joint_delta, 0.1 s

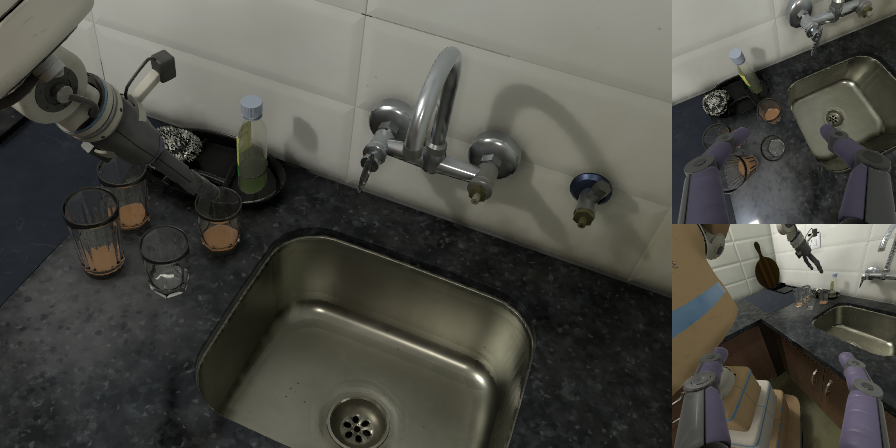R joints 48 46 -34 117 -66 29 160, 306 -85 1106, -18 92 -34, 97 11 -20, 126, tips 0 -74 146, 0 74 147. L joints 130 -4 114 124 52 -14 -97, 394 528 1079, 53 26 -81, 39 -92 -4, 82, tips 0 50 146, 0 -49 147. Torso joints 551. Camera 292 -90 1643, 30 62 -73, 93 -37 7

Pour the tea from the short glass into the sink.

R500500500500500501499500 L400576558489484294515501t500500500i500499500
